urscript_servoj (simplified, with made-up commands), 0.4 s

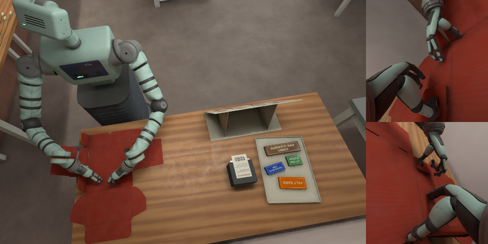R joints 47 32 -40 88 67 -70 19, 551 -78 13, 2 1 -100, 69 72 2, 81, tips 13 -10 103, 18 89 104, 4 90 105. L joints 48 27 -36 72 86 -48 -24, 599 50 17, 18 -28 -94, -51 79 -33, 31, tips 12 -9 91, 13 -69 92, 5 -37 62. Torso joints 226. Base. Camera 821 407 1053, -43 3 -90, 16 99 -4
right: servoj([0.8244, 0.5531, -0.7012, 1.5344, 1.1755, -1.2156, 0.3331])
right: rq_move(0)
right: set_thumb([0.013, -0.010, 0.103])
right: set_index([0.018, 0.089, 0.104])
right: set_middle([0.004, 0.090, 0.105])
left: servoj([0.8339, 0.4792, -0.6268, 1.2635, 1.4962, -0.8314, -0.4161])
left: rq_move(157)
left: set_thumb([0.012, -0.009, 0.091])
left: set_index([0.013, -0.069, 0.092])
left: set_middle([0.005, -0.037, 0.062])
set_torso([0.226])
set_base([0.000, 0.000, 0.0000])

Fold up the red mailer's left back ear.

right: servoj([0.8412, 0.5392, -0.7159, 1.4870, 1.1982, -1.2352, 0.3234])
right: set_middle([0.004, 0.089, 0.107])
left: servoj([0.8472, 0.4820, -0.6336, 1.2489, 1.5003, -0.8497, -0.4027])
left: set_thumb([0.013, -0.009, 0.090])
left: set_index([0.012, -0.070, 0.092])
set_torso([0.225])
set_base([0.000, 0.000, -0.0001])
